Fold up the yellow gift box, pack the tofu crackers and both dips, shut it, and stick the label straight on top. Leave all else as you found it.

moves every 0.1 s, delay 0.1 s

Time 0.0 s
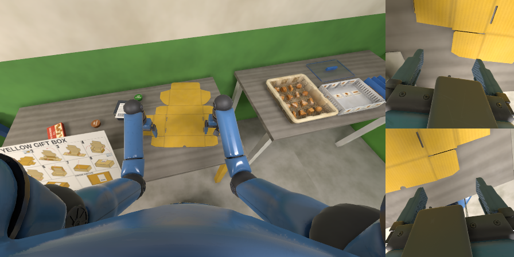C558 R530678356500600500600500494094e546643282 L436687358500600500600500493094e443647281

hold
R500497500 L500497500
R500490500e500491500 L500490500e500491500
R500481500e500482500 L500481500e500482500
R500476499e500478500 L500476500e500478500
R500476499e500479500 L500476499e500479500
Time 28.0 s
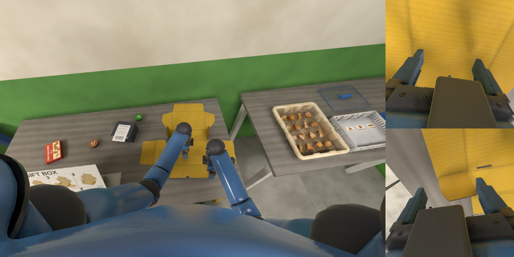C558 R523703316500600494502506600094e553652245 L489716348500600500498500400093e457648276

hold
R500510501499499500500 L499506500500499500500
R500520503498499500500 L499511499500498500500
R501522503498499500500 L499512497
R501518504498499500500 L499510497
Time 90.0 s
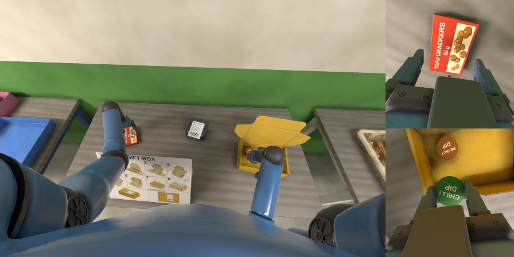C558 R581693325507595530598500479053e550651233 L399706374500600500596500528093e427635300

hold
R501500500 L501500501
hold
L501499500
R500499499
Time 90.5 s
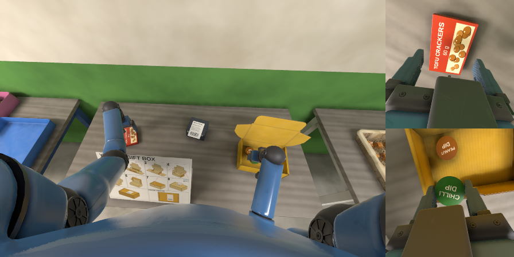C558 R581693325507595530598500479053e550651233 L400706374500600500596500528093e428635300

hold
L500500501
L498504505
L497508510500501500500
L498511508
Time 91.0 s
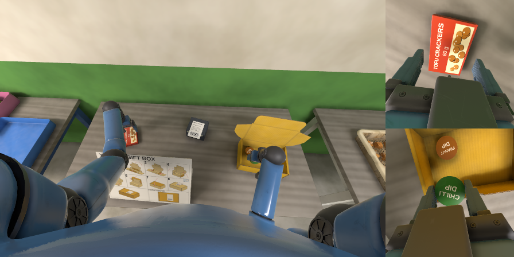C558 R581693325507595530598500479053e550651233 L399707375500600500596500528093e427634301

L500513502
L500514499
L500514500500500500497
L500514500
L500514500
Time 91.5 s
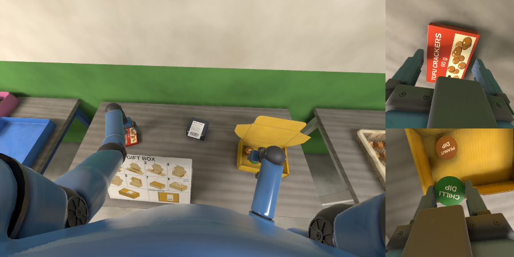C558 R581693325507595530598500479053e550651233 L399714377500600500596500527093e426630306

L500512500
L500508500
L500504500500500500497
hold
L500499500500500500497
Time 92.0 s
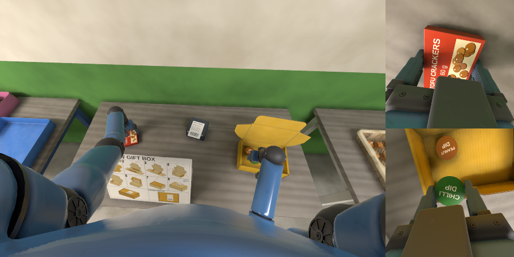C558 R581693325507595530598500479053e550651233 L399720377500600499596500527087e424627309

hold
L500499500500500500497
hold
hold
L500500500500500500497
hold
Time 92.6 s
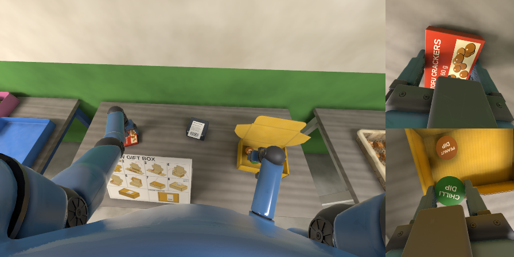C558 R581693325507595530598500479053e550651233 L399720377500600499596500527083e424627309

hold
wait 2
L497477499497500498500
L495457499494500496500
L493458503499500499500
L493471506504500503500
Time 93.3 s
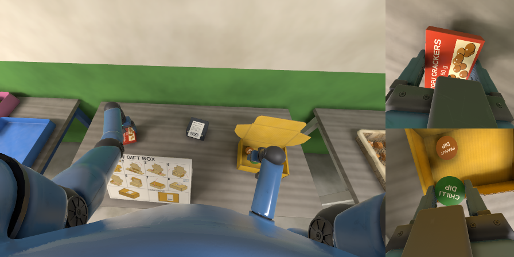C558 R581693325507595530598500479053e550651233 L398710377503600495596499527082e424628308

L495485505504500503500
hold
L500500500
hold
R500500502
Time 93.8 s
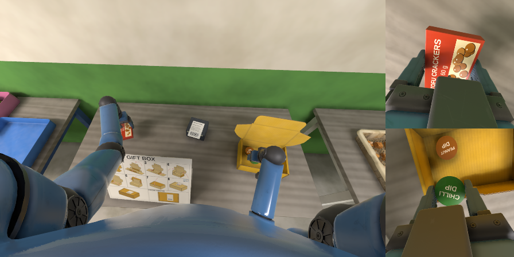C558 R581693325507595530598500479053e550651233 L396703379500600500596500527082e425630306

R503504509
R506511516
R505522512
R501531504
R500536500
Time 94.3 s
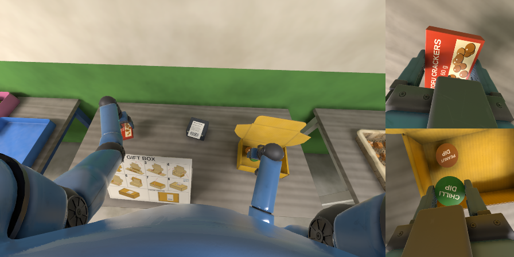C558 R582698330507595530598500479053e552652237 L396703379500600500596500527082e425630305

R500536499
R500529499
R500521499
R500514500
R500508500500500500515
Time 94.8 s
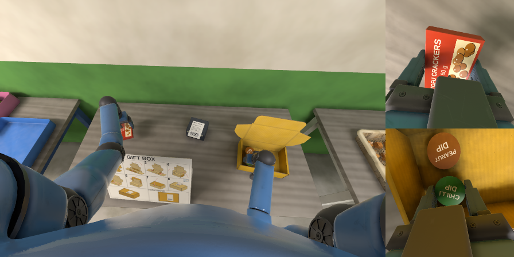C558 R583716330507595530598500479053e552651237 L396703379500600500596500527082e425630306

R500503500
hold
hold
hold
R500500500
hold
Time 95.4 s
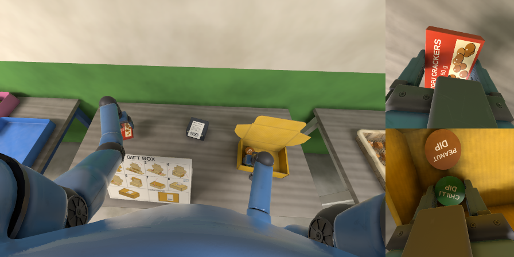C558 R582718330507595530598500479053e552652238 L396703379500600500596500527082e425630306

hold
hold
hold
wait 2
R505472501499500502500 L497483507
R508446501498500502500 L494467515
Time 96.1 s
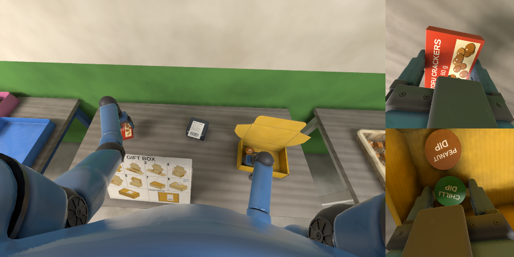C558 R583717330506595529598500479068e552651238 L396702379500600499596500527082e425630305

R502442500499500500500 L493460518
R494452498501500499500 L494464516500501500500
R494471498 L496478510
L498492503
hold
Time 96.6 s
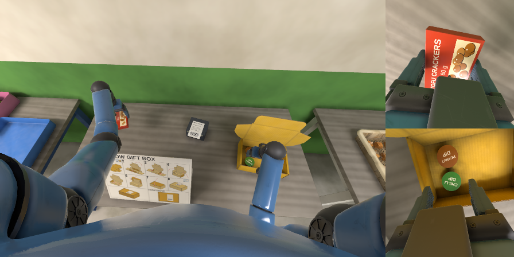C558 R583693330506595530598500478068e552652238 L393686386500600500597500526082e422624312

R500500500
hold
B499496497
B498488492
B497479487
R504501499501500500500 B495471483
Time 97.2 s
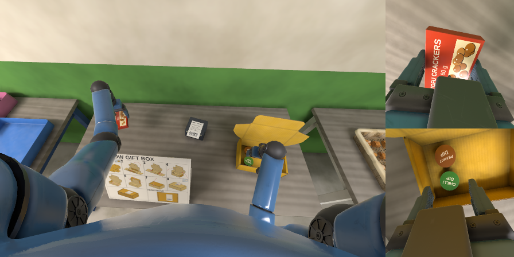C558 R583693330507595530598500479068e554652238 L393686386500600500597500526082e424623312

R505501499 B493463478
B492457473
B492453470
B491449468
B490446466
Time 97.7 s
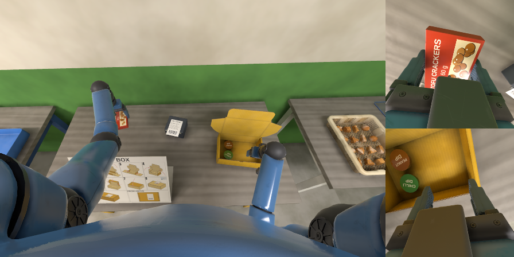C558 R582693330507595530598500478068e552652238 L393686386500600500597500526082e422623312

B489444465
B489444464
B489444465
B490447466
B491451469
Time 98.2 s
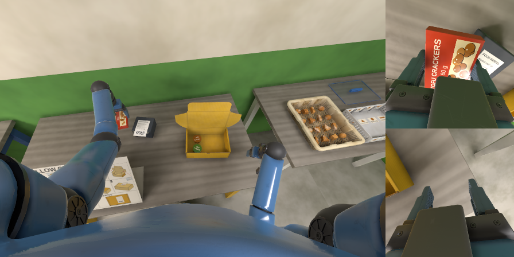C558 R582693330506595530598500479068e551652238 L392686386500600500597500526082e422623312

B492455471
B493461475
L498501500 B494467479
B495475484
B497482489
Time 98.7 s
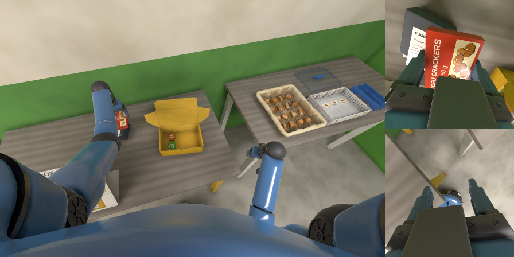C558 R582693330506595531598500479068e551652238 L392686387499600500597501526082e421623312

B499491494
hold
hold
hold
hold
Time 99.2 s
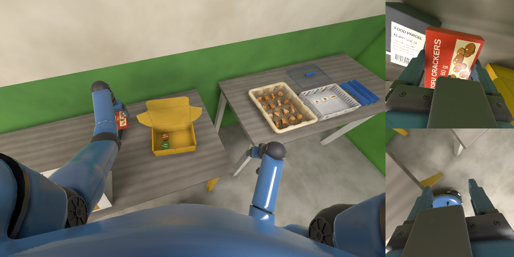C558 R582693330507595531598500479068e552652238 L393686387500600500597500526082e422623312

hold
hold
hold
hold
hold
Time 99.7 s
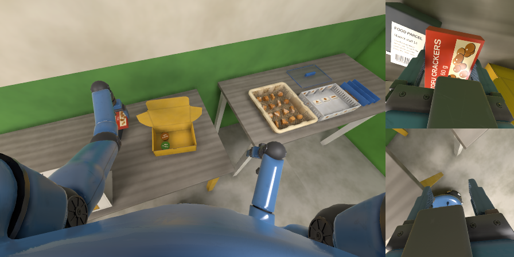C558 R582693330507595531598500479068e551652238 L392686387500600500597500526082e421623312

hold
L505510482502501502500
L511519463504501503500
L520519453505501503500
L527513454505502503500
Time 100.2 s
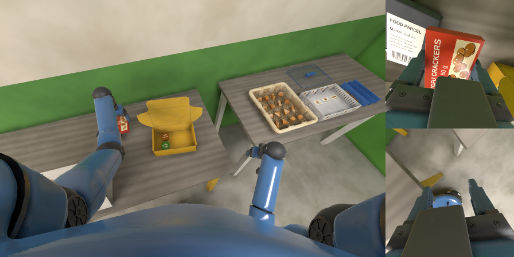C558 R583693330507595530598500479068e552652237 L395690379498600503597502525082e426633302

L536507458503502503500
L544500465502502502500
L551494476502502501500
L554491484501502500500
L556490491501502499500
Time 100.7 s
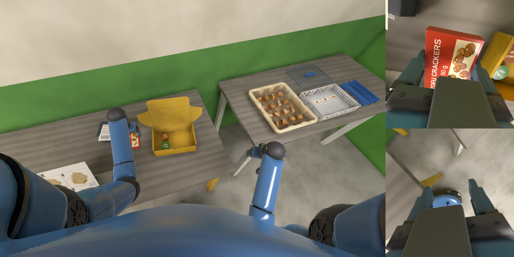C558 R583693330507595530598500478068e552652238 L416693359493599510597504522082e440648276

L557490497
L559491502499502498500
L559494505498502497500
L559497507497502497500
L559500510496502497500
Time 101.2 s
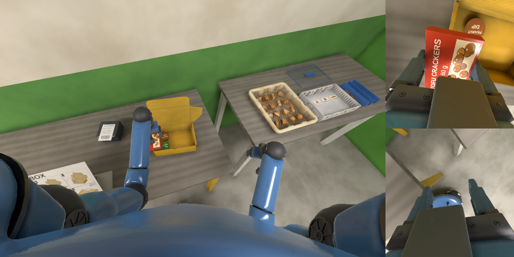C558 R583693330507595531598500478068e552652238 L447688357495599510598503519082e447649273

L558504511496502497500
L556508513495502497500
L549512515495501498500
L539514515496501499500
L522509510497501499500
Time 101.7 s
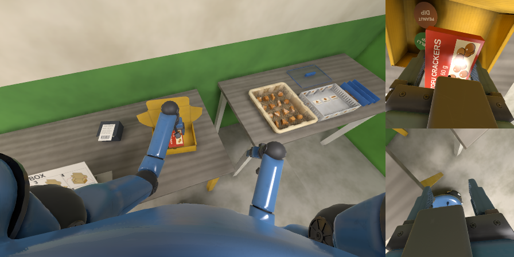C558 R582693330507595530598500478068e552652238 L477692362499600502599500516082e456645285

L507502504499500499500
hold
hold
hold
L498504514
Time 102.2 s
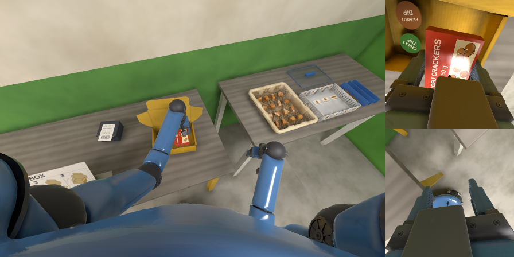C558 R583693330507595531598500479068e552652238 L483694365500600500599500515082e459642289

L497511525
L498522519
L499531506
L500535500
L500535499
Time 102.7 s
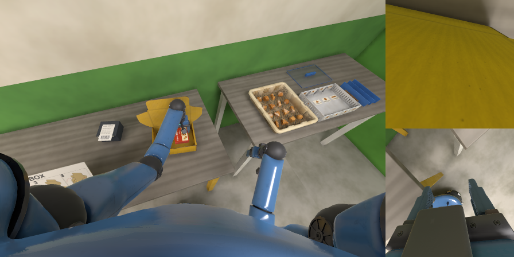C558 R582693330507595530598500479068e552652238 L482702372500600499599500515082e459639295

L500530499
L500522500
L500514500
L500508500500500500512
hold
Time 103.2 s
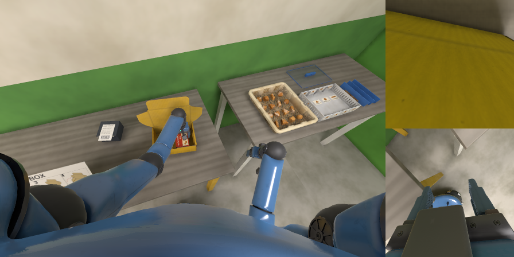C558 R582693330507595530598500479068e552652238 L482718372500600500599500515082e460637298

hold
hold
hold
hold
R485495514500486502472 L496479498502503499460
R470489529500471503500 L491458495505508497460
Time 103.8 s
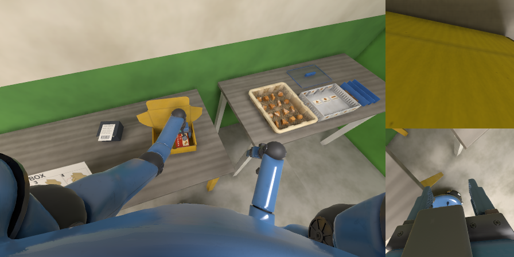C558 R582693330507595530598500479068e552652238 L482719372500600500599500515094e460637299

R464486535500465503500 L486454493510516495460
R463486536501465504500 L482457491513524494500
R462486536503465505500 L477457488515530494460
R462486536505465505500 L472454487517534495470
R463485536506465505500 L469452486517535497500
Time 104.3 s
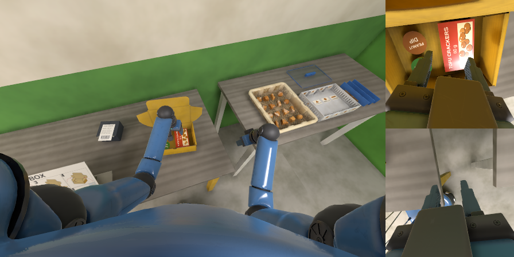C558 R564686348481594529592506539040e557651256 L474695368512598517597491479055e452647280

R462485536507465506500 L466450486516536499500
R462486536509466506500 L463451490514535500500
R462486537510467507500 L460453496513533500500
R461485537511467508500 L455458505513531500500
R461485537512468508500 L450468513512530501500
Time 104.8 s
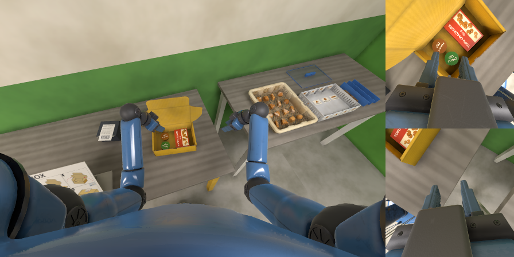C558 R543678369455587520547504588040e559645279 L454669362532590530564503423040e444649272

R460487536514469509500 L446482520510527501500
R460488535515470509500 L446496525509524500500
R464493530513476508500 L453508525508520499500
R470497523510482507500 L464515521506515499500
R483500512506490504500 L481512512503508500500
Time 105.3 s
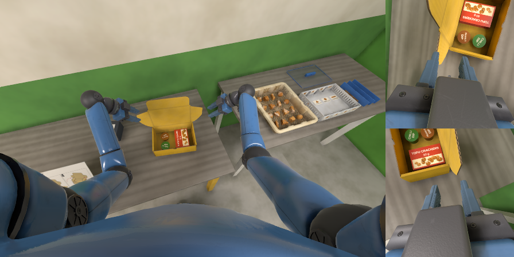C558 R521672387433574508493483598040e557630303 L427662373547584528521520404040e430642288

L495504504501502500500
R501500499
hold
R501500500
hold
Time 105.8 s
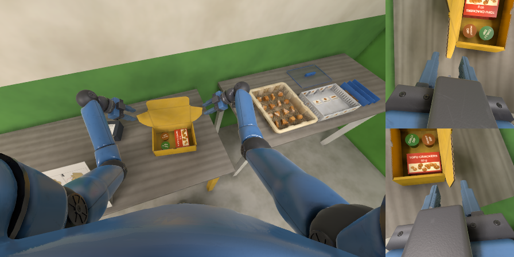C558 R516672391430571506485478596040e555626308 L422665376550583526514522404040e426640292

hold
hold
L500500500
hold
hold
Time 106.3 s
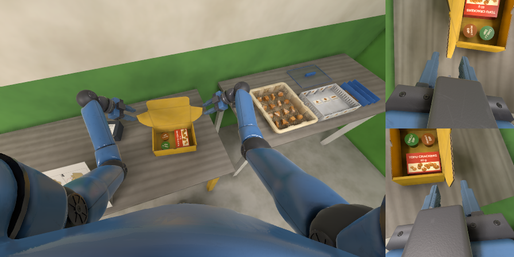C558 R517672391430571506485478596040e556626307 L422665376550583526514522404040e426640292

hold
R489510500498500500500 L506511504497500500500
R479520500495500499480 L513523508495500499480
R478523501 L516526508
R481520501499500500460 L513523506499500500460
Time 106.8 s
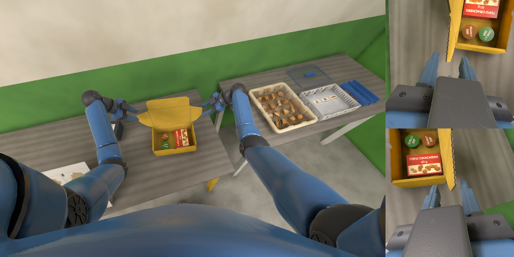C558 R513675391430571504485480597040e553624310 L424669378550583524514519403040e427639294

R489511497 L508513501
R497502495500501500500 L503503495
R502499493498501499500 L502499490498500500500
R502500491497500499500 L502500488497500500500
R501501493500503500500 L502501491500497500500
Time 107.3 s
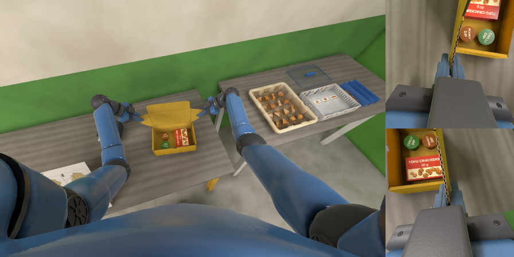C558 R507682389431572502486484598007e551623310 L429677377550584521514516402007e429640292

R501502494502507502500 L501502492502493499500
R500502491502517503500 L503501491503483497500
R500502487501527505500 L504501488503473495500
R497503484501536506500 L507502486502464494500
R494504482500544508500 L510503485502456492500
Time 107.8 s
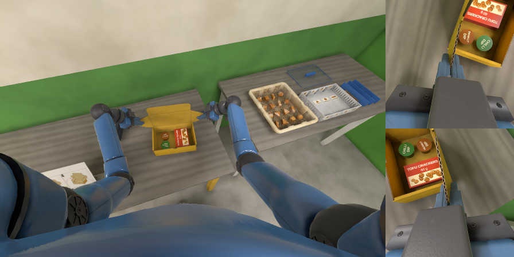C558 R508683384430569520511483598006e552637292 L430677372546581536539517410006e434646279

R492503483500543508500 L512502487503457492500
R491503487501537507500 L512502491503463493500
R490503491501532507500 L511502495503468493500
R490503492501529507500 L511502497503471494500
R490503493501526506500 L510501498502473494500
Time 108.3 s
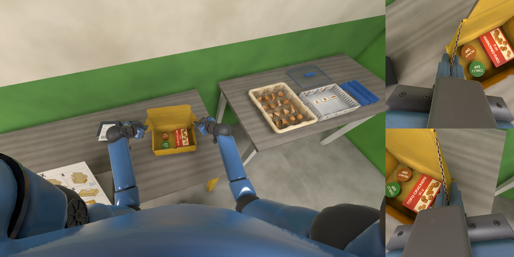C558 R504684378454560565576489564006e550650262 L436679366519574564591511461006e446652253

R490502494501525506500 L510501498502475494500
R490502494501524506500 L510501497503476495500
R490503495503522506500 L509502496505478495500
R492505495507518506500 L508504496509482496500
R496507494511510505500 L505507493512489498500
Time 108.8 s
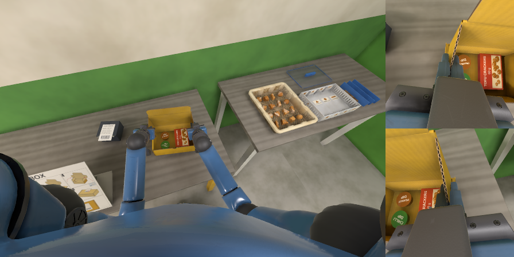C558 R499685374484554582598498521006e547651256 L441680364493570572600502508006e446651243

R499509492514504504500 L503509490514495500500
R501510492515501503500 L502510490515499502500
R501510493515500502500 L501510490515500502514
R501510494514500501500 L500509492514500502500
R501511495513500501500 L500509494513500503500
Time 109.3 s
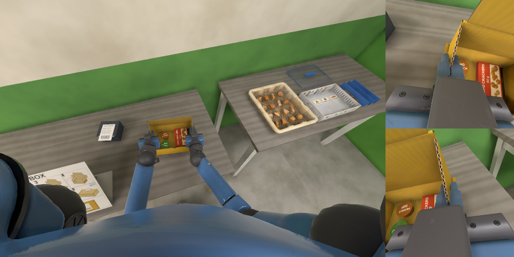C558 R499689371488531594599502512006e549651251 L443685360486548586598498518006e444649230

R500510496511499501500 L501508494511501503500
L502505495
R499502499501499500500 L501501495
L501495489500500500500
L502492481
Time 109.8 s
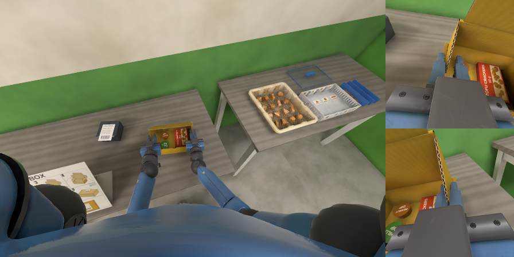C558 R499692369487516598599501513006e549651251 L443688357485535593599499516020e443648225

R500501500500500500500 L504490473
L504486470499500503532
L501477475494498513500
L497468485488497522500
L497464493482500526500
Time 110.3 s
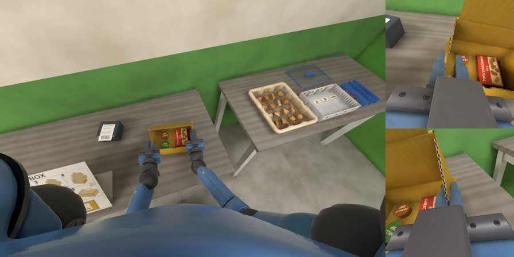C558 R499693369487515598599501513006e549651252 L445680343481537591598508517020e437643214

L499464497478504527500
L502464499475509525500
L506464502475513522500
L511464505475517519500
L515466509476521517500
